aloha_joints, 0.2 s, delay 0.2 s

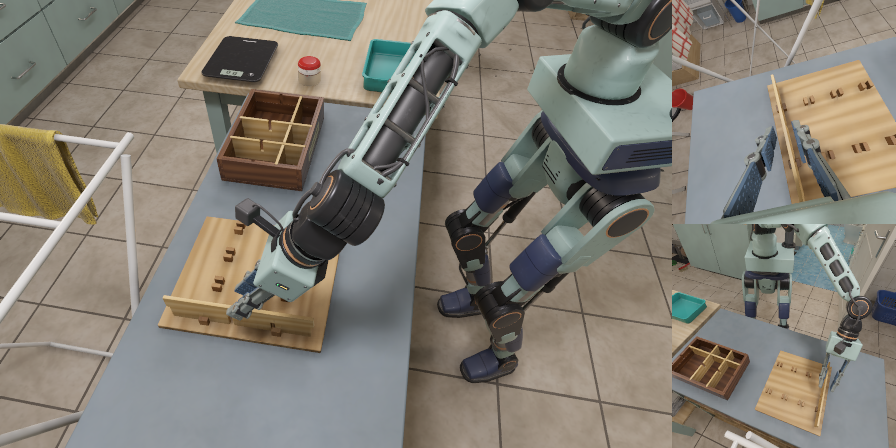R joints -20 66 21 61 -63 47 87, 725 281 99, 51 -18 -84, -32 -95 0, 30. Torso joints 412. Base. Camera 663 674 720, -13 -64 -76, -98 17 2
[-0.356, 1.154, 0.368, 1.069, -1.106, 0.827, 1.517, 0.22, 0.412, 0.000, 0.000, 0.000]

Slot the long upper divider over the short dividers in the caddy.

[-0.370, 1.199, 0.336, 1.061, -1.128, 0.783, 1.559, 0.22, 0.412, 0.000, 0.000, 0.000]
